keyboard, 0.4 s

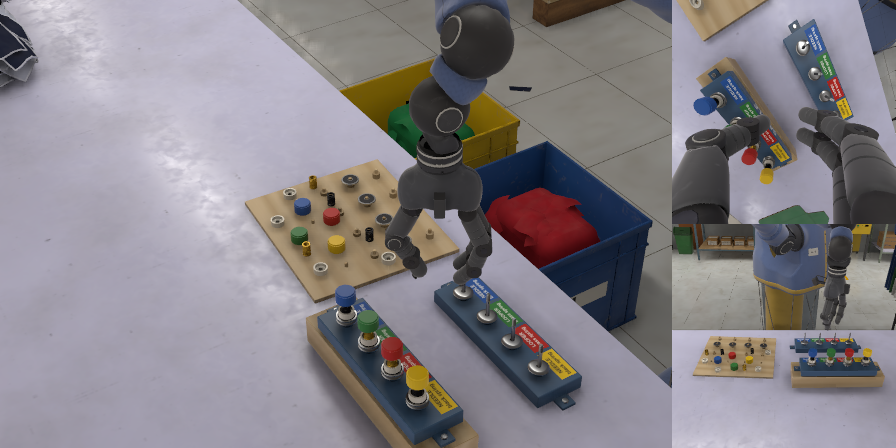R 102 1031 1194, 2 100 -1, 100 -2 -8, 36, tips 0 -30 176, 15 28 178, -15 28 178. Base. Camera 2124, -3 62 78, 100 4 0

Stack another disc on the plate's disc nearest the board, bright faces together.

> a57 f1 w96 e18 x1
